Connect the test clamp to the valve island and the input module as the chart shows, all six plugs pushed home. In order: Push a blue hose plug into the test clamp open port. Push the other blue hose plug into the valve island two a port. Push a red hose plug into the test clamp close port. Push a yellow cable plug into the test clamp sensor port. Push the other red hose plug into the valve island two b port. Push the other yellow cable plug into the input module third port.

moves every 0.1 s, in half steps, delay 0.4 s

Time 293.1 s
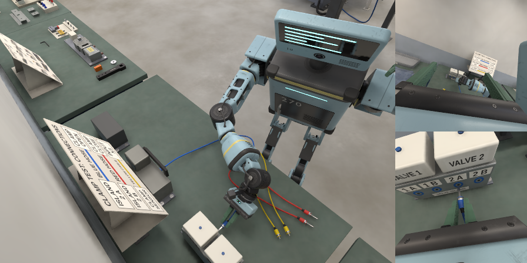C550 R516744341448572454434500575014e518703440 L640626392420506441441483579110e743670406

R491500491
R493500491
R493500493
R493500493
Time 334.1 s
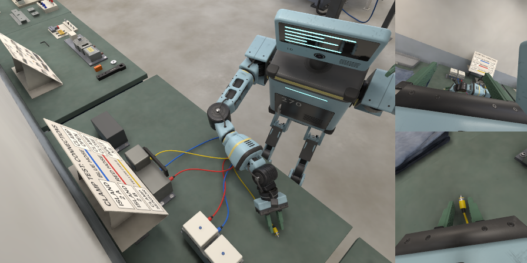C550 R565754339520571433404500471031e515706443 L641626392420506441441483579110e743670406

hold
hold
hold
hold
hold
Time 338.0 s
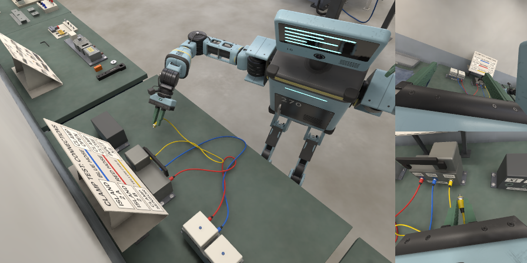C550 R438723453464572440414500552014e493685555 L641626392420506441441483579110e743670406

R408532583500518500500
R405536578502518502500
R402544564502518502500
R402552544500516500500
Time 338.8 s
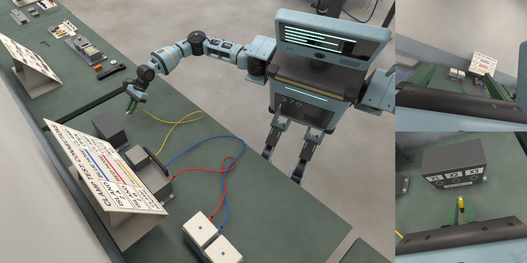C550 R396740486451572451430500571014e490686551 L641626392420506441441483579110e743670406

hold
hold
hold
hold
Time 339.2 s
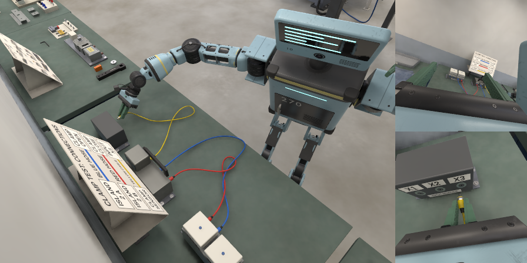C550 R389745484449572453432500574014e486689542 L640626392420506441441483579110e743670406

hold
R500500498
hold
hold
hold
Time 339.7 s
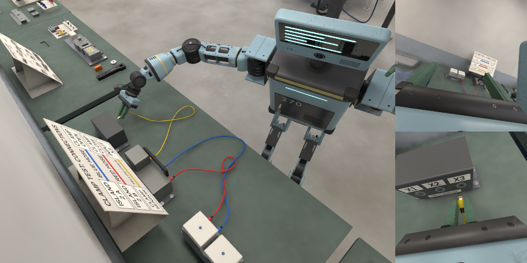C550 R389745484449572453432500574014e486689542 L641626392420506441441483579110e743670406

R498500500
R494498499
R492498499
R492498499500500502500
R492498499
R490498499
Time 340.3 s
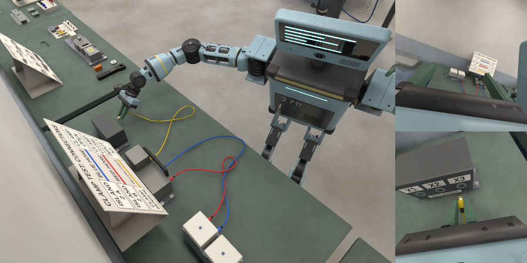C550 R389745483449572453432500574014e486689541 L641626392420506441441483579110e743670406

R490498499
R492498497498500500500
R492498497
R494500497
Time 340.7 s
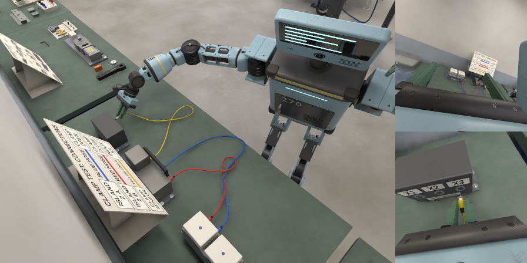C550 R387745483448572453432500574014e485689539 L641626392420506441441483579110e743670406

R493500495
R491500493
R491500493
R491500493
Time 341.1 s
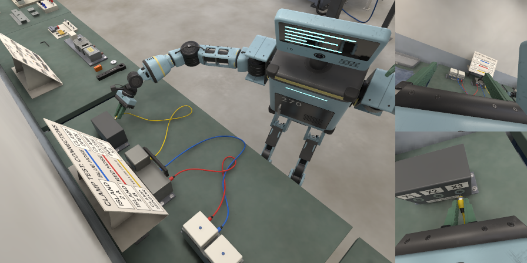C550 R385745482448571453432500574014e484690537 L641626392420506441441483579110e743670406

R491500493
R489500491
R487500489
R485500487
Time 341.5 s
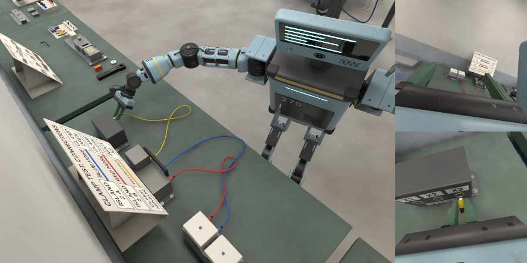C550 R384745481449572453432500574014e483691534 L641626392420506441441483579110e743670406

R483500486
R483500486
R498502498500500502500
R498500498
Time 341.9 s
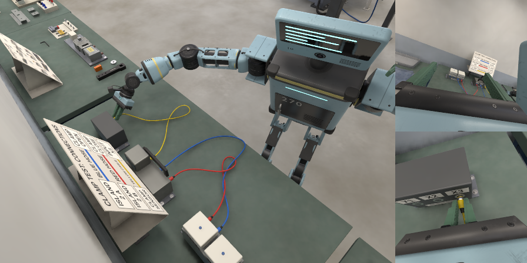C550 R383745480449572453432500573014e482691531 L641626392420506441441483579110e743670406

R498500498498500502500
hold
hold
hold
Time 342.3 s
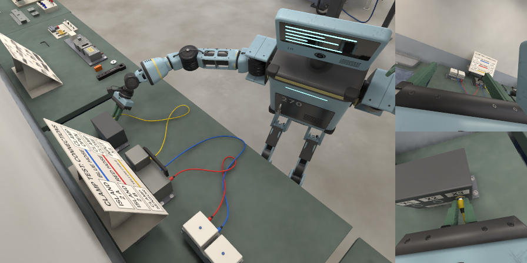C550 R382745480449573453432500573014e482691532 L641626392420506441441483579110e743670406

R500498498498500502500
R502498500
hold
hold
R502498500500500500517
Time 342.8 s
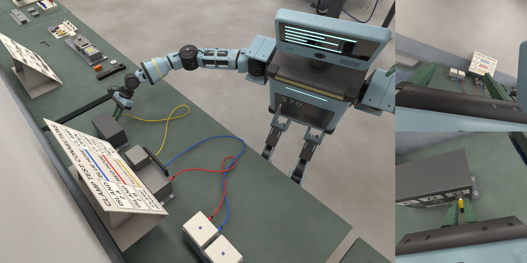C550 R382745480449572453432500573014e483691532 L641626392420506441441483579110e743670406

hold
hold
hold
R500496502
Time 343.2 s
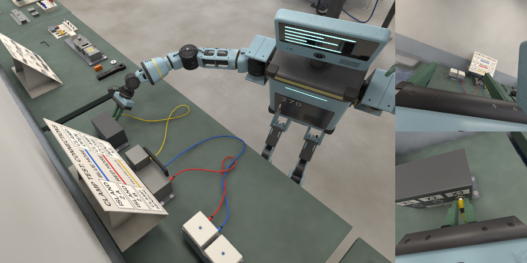C550 R382745480449572453432500574016e483691533 L640626392420506441441483579110e743670406

R507480507
R513460513
R526442522
R539434532500500500529
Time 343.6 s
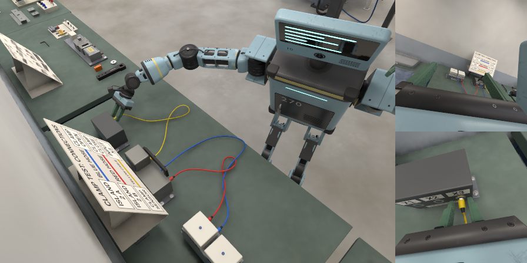C550 R383744480449572453432500574031e483691533 L640626392420506441441483579110e743670406

R548434542
R553442547
R557450551
R559458551e549494570
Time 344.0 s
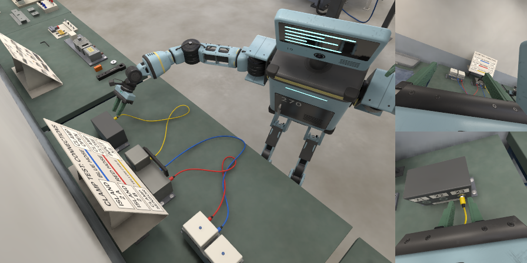C550 R388733485448571453432500574040e487687544 L640626392420506441441483579110e743670406

R552468543
R537480531
R519490514
hold
